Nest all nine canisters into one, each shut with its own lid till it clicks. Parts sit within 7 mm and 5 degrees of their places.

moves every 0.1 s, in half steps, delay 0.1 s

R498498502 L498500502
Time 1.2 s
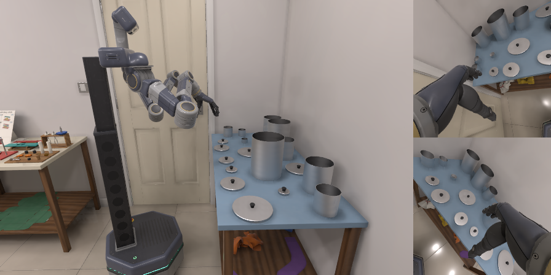C519 R495573557500600500593500538096t515488623i521606624m504606625r487607622l472604602e474552474 L470574634500600500407500462096t515512623i521394624m504394625r487393622l472396602e419571574

Lm500502500
Li498500500m500519499r500511501l500502501
Li496500500m500544485r500542494l502524507
Li495500500m501554462r502563467l506554496
Lm502539457r503549448l507560468
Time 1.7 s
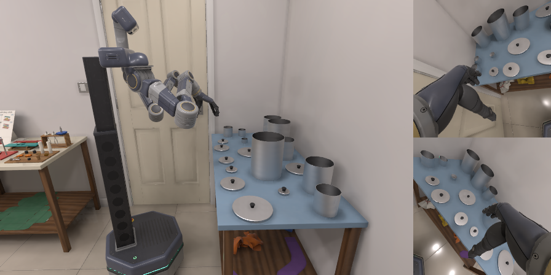C519 R495573557500600500593500538096t515488623i521606624m504606625r487607622l472604602e475552474 L470574634500600500407500462084t515512623i518395624m504430616r487425619l473413608e419571574

Li498500500m502516471l505536455
Lm501503489l501509466
Lm500501494l500499485
Lt500499500i500501500m500500495r500499495
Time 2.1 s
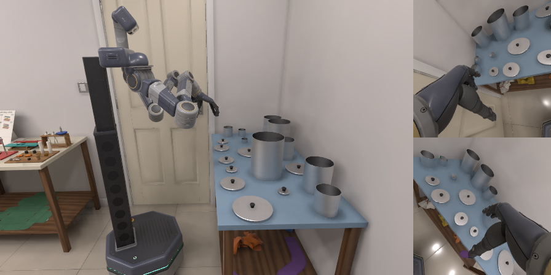C519 R495573557500600500593500538096t515488623i521606624m504606625r487607622l472604602e475552474 L470574634500600500407500462071t515512623i515395624m506456579r490461571l479462563e419571574

R500500490 L507500495t500491501i500509501l500499497
R507502475 L523502487500496500500t500486501i500512501
R513506460 L544504477500492498500t500485501i500515501
R517506450 L562506468500490498500t500487500i500514500
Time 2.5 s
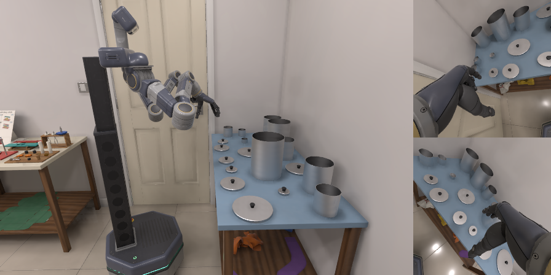C519 R497573553500600500592500538096t515488623i521606624m504606625r487607622l472604602e472553472 L474575632500600500408500460054t515501624i515406625m506456574r490460566l478461559e419571573

R516506454 L578508461500490500500t500487500i500513500
R511504468e469500471 L589508458500488500500t500487500i500512500
R505502485 L593510456500486498500t500494500i500505500
R501500496 L595510457500486498500t501482497i501518497m500500498r500500498l501500498e523470489
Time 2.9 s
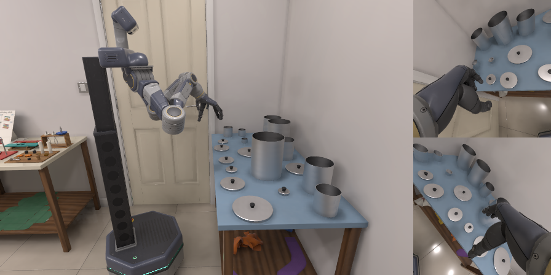C519 R500575544500600500593500538096t515488623i521606624m504606625r487607622l472604602e463555463 L492576623499600500412499452030t515485624i515423625m506456574r490460566l478460559e420568570

L595510457500488498500t500498500i500503500m500500501r499500500l501500500e528464492
L594510455500488498500t499500500i500501500m500500501r500500501
L594510453500486498500t499505501i499494501r500500501
L594510455500486498500
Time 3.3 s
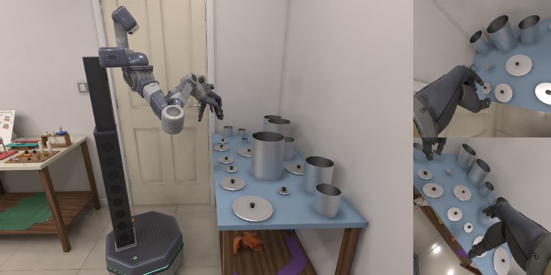C519 R500575544500600500592500538096t515488623i521606624m504606625r487607622l472604602e462554463 L513579613499600500417500444022t515480624i516428625m506456574r490460566l479461559e426561569

L584508461498488498500
L568508468498490500500
L548504477500492498500
L530502486
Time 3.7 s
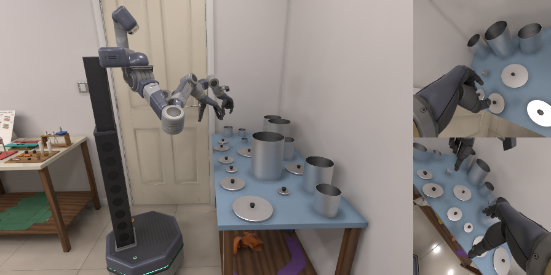C519 R500575544500600500593500538096t515488623i521606624m504606625r487607622l472604602e462554463 L531581604499600500422499437024t515481624i515426625m506456575r490460566l479461559e435552573

L516500493498498498500
hold
L498500502500500500500
L496500501
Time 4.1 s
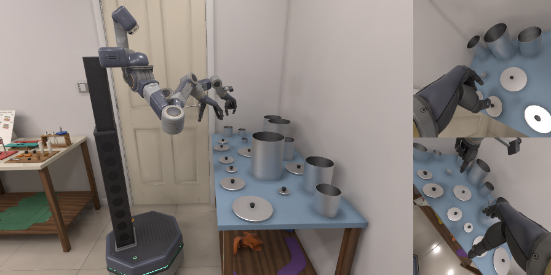C519 R500575544500600500593500538096t515488623i521606624m504606625r487607622l472604602e462554463 L535581602500600500423500436024t515481624i515426625m506456575r490460566l479461559e438549575

hold
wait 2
R496496501 L493498503
hold
R495498503
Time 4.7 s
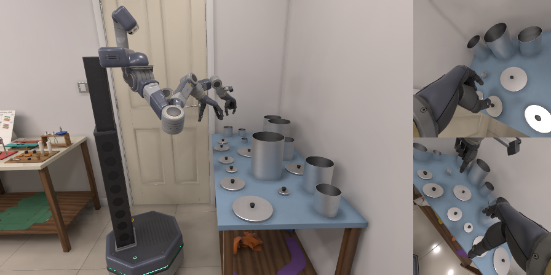C519 R500575544500600500593500538096t515488623i521606624m504606625r487607622l472604602e462554463 L535581603500600500423500436024t515481624i515426625m506456575r490460566l479461559e438550574

hold
hold
B501500499
B504497492
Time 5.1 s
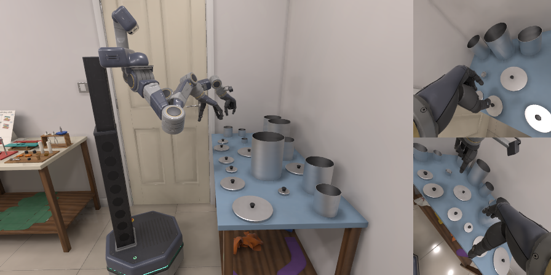C519 R500574544500600500593500538096t515488623i521606624m504606625r487607622l472604602e462554463 L534581603500600500423500436024t515481624i515426625m506456575r490460566l479461559e438550574

B511492480
B519487467
R505502495500500500500 B526482455
B531478445
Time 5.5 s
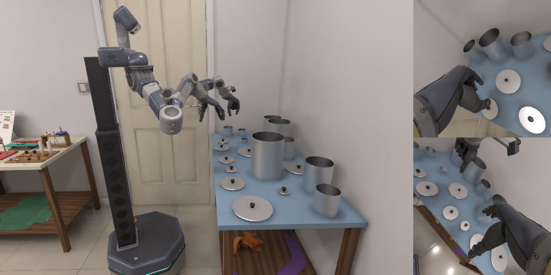C519 R503574537500600500595500533096t515488623i521606624m504606625r487607622l472604602e462554457 L541581593501600500420500441024t515481624i515426625m506456575r490460566l479461559e444550570

B535474436
B538471430
B539470427
B540470426
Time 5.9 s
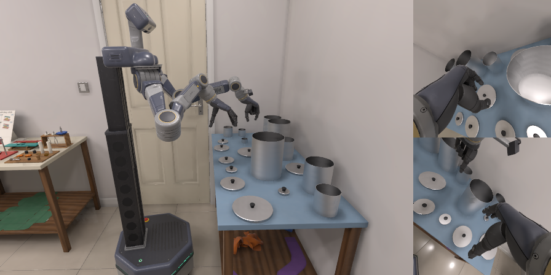C519 R517575508500600500599500514096t515488623i521606624m504606625r487607622l472604602e460554438 L565581557500600500410500457024t515481624i515426625m506456575r490460566l479461559e464550553

B539470427
B537472431
B534475438
L495496503 B529479446
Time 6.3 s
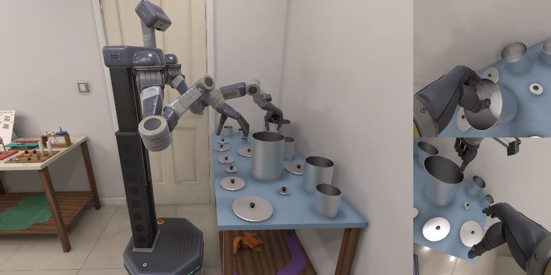C519 R524575473500600500600500492096t515488623i521606624m504606625r487607622l472604602e453554418 L581582509500600500403500478024t515481624i515426625m506456575r490460566l479461559e482550528

B524483456
B517488468
B511493482
hold
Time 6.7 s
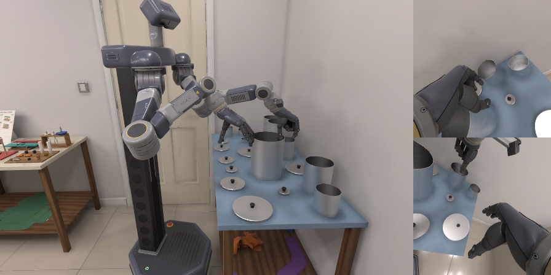C519 R524575450500600500598500478096t515488623i521606624m504606625r487607622l472604602e446554406 L586581478500600500400500491024t515481624i515426625m506456575r490460566l479461559e490550511

hold
hold
hold
hold
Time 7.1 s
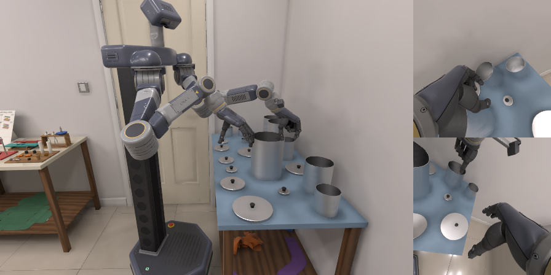C519 R524574450500600500597500477096t515488623i521606624m504606625r487607622l472604602e446554405 L586581477500600500400500492024t515481624i515426625m506456575r490460566l479461559e491550510

hold
hold
hold
hold
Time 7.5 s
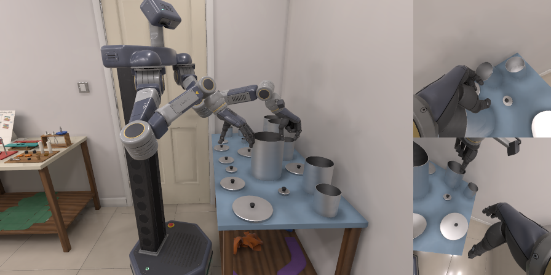C519 R524575449500600500597500477096t515488623i521606624m504606625r487607622l472604602e446554405 L586581476500600500400500493024t515481624i515426625m506456575r490460566l479461559e491550510

hold
R499500503 L499500503
R498508501e500510500 L499508503e504508500
R498522501e500524500 L499522503e503522501
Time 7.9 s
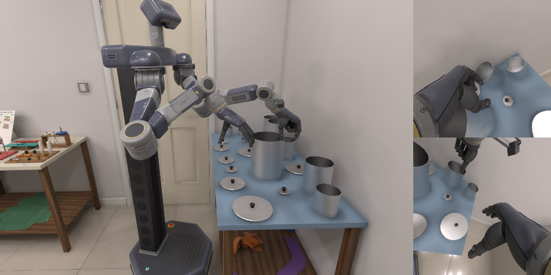C519 R524574449500600500597500477096t515488623i521606624m504606625r487607622l472604602e446554405 L586581477500600500400500493024t515481624i515426625m506456575r490460566l479461559e491550510

R499536503e500536500 L497534503e503534501
R499546503e496544502 L499544503e503542501
R497550503e494550502 L499552503e503546503
R497544503e499546503 L497546503e503544501
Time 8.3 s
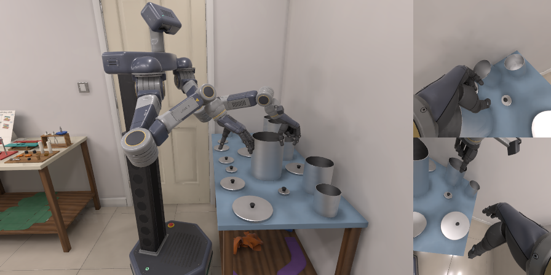C519 R524582449500600500597500477096t515488623i521606624m504606625r487607622l472604602e446562405 L586589477500600500400500493024t515481624i515426625m506456575r490460566l479461559e491557510

R499542503e500542500 L497540503e503540501
R499540503e500540500 L499538503e503538501
R499536503e502538499 L499536503e504536500
R499536503e500540500 L499536503e503538501
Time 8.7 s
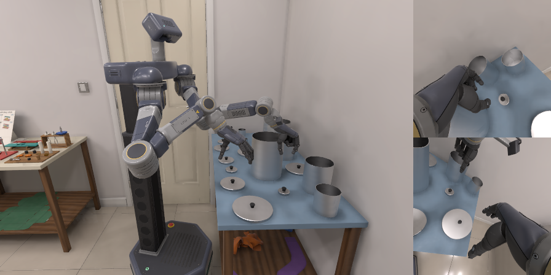C519 R524592449500600500597500477096t515488623i521606624m504606625r487607622l472604602e445571405 L586599477500600500400500493024t515481624i515426625m506456575r490460566l479461559e491567510

R499536503e502538499 L499536503e502538499
R497538503e502540499 L497538503e502538499
R499538503e500540500 L496538502e502538499
R498536501e500538500 L498536501e503536501
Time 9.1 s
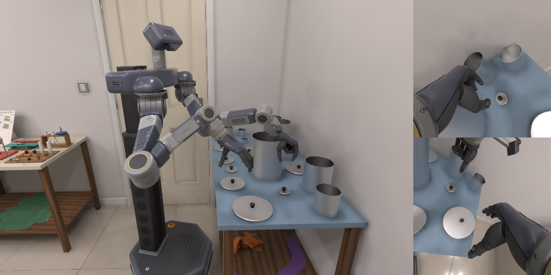C519 R524601449500600500597500477096t515488623i521606624m504606625r487607622l472604602e445580405 L586608477500600500400500492024t515481624i515426625m506456575r490460566l479461559e491575510

R498526501e506532498 L499526503e504532498
R499512503e507520497 L499512503e504520498
hold
R497498503
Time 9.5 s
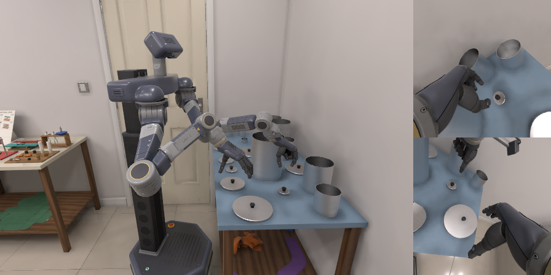C519 R524607449500600500597500477096t515488623i521606624m504606625r487607622l472604602e446587405 L586614477500600500400500492024t515481624i515426625m506456575r490460566l479461559e491582510

hold
hold
L501516506500504500500
L502536510500510500500
